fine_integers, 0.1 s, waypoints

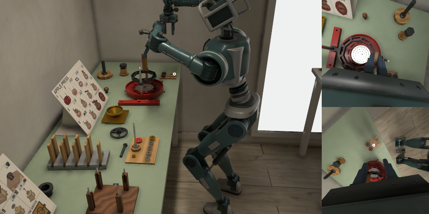R 481 -230 332, 0 -1 -100, -100 -3 0, 44. L 570 -42 230, 45 16 -88, 34 -94 0, 9. Base. Camera -407 1638 973, 40 -77 -51, -90 -44 -4
48054,-23038,33155,22467,-21875,150,4417,56955,-4244,23047,-29238,-5182,-7379,900,0,0,0

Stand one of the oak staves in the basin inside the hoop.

48082,-23024,33112,22622,-21841,85,4417,56956,-4243,22573,-29204,-5151,-7325,5,-62,26,4
